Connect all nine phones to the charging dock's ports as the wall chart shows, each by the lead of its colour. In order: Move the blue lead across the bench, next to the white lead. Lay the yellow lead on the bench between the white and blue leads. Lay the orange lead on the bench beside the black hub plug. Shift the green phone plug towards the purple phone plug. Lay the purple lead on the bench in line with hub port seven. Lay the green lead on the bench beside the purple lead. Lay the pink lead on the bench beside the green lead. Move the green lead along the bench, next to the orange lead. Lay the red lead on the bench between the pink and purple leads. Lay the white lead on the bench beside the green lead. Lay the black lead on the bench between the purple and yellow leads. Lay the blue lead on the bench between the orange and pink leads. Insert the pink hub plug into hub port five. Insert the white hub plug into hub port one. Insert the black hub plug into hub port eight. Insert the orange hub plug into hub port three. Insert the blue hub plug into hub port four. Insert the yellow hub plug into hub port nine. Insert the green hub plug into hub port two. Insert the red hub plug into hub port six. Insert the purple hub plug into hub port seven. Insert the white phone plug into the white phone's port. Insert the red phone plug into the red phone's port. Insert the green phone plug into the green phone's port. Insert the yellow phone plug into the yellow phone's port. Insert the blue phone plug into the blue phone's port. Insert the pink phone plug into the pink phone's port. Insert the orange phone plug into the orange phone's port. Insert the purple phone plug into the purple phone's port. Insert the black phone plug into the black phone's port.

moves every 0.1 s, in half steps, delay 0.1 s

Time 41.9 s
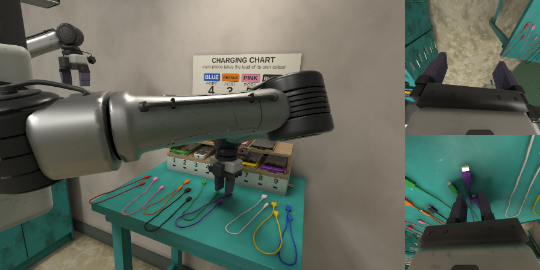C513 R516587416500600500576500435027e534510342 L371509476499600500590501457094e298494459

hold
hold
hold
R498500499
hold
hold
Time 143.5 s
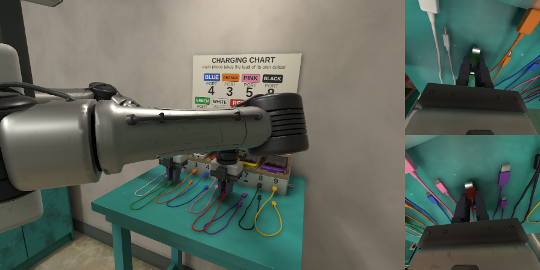C513 R519592424502600503587500451015e527518346 L472592447501600503591501458015e399519471

R513494543500490500500 L514492541
R511500529 L511498529
R510500520 L509500517
R508500516 L507502513
R507500513 L507500513
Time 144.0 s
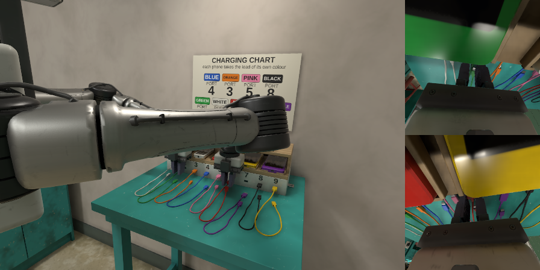C513 R522590434501600503590500457015e524520354 L475590456501600503590501457015e399519471

R504500508 L503500510
hold
hold
hold
hold
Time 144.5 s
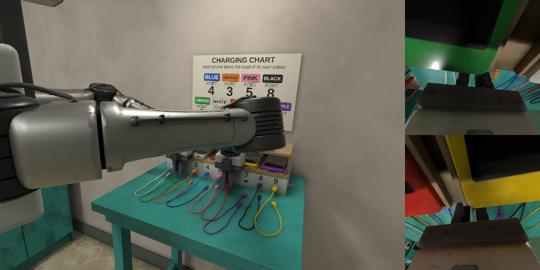C513 R523590436502600503590500457015e523520356 L476590458501600503590501457015e399520470

R502498504 L502500504
R502498507 L505498506
R504498511 L507498510
R507498513e493496510 L507498513
R509498517e489494517 L508498519
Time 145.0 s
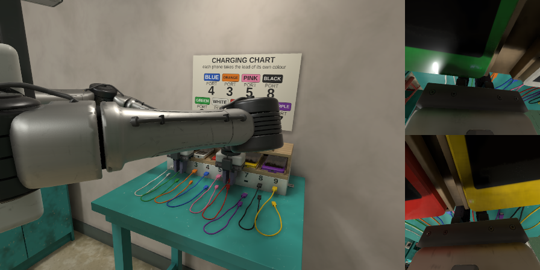C513 R524590437501600502590500457015e522521357 L477590459501600503590501457015e399520470

R511496521e489502517 L512496524
R513496525e489504517 L514496528e506494495
R514494528e491504516 L515494529e506496492
L515494527
hold
